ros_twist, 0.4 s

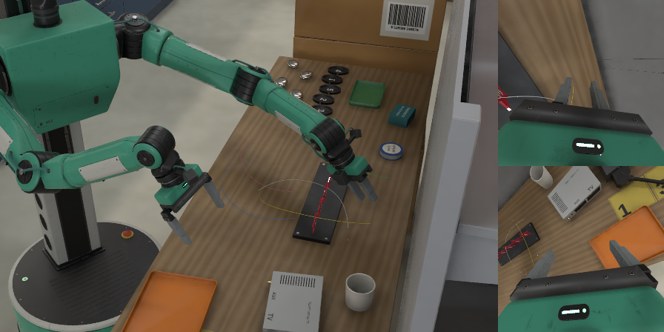R 828 6 1047, 34 31 -89, 29 -93 -22, 110. L 870 490 920, 43 35 -83, 88 3 47, 37. Camera 1825 -596 2005, -66 48 -57, 59 80 0

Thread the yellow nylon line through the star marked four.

right_twist: {linear: {x: 0.000, y: 0.000, z: 0.000}, angular: {x: 0.00, y: 0.00, z: 0.00}}
right_gripper: {position: 0.110}
left_twist: {linear: {x: -0.022, y: -0.017, z: 0.092}, angular: {x: 0.16, y: 0.25, z: -0.38}}
left_gripper: {position: 0.057}
